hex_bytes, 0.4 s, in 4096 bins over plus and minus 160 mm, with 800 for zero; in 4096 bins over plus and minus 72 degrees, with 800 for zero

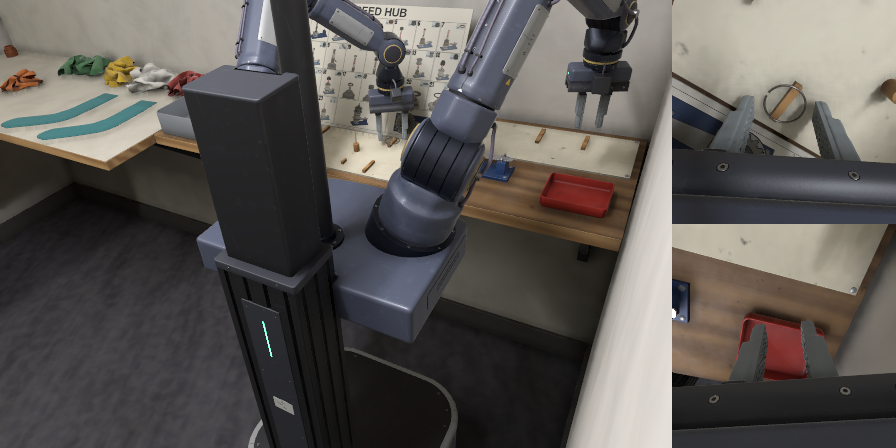R 490 523 1031, 0 100 0, 98 0 -19, 30. L 90 627 1252, 0 100 0, -100 0 1, 52. Base. Camera 1501, -5 58 81, 100 9 0

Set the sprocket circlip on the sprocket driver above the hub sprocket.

800800800800800800BB480080E84A800800800881800800800
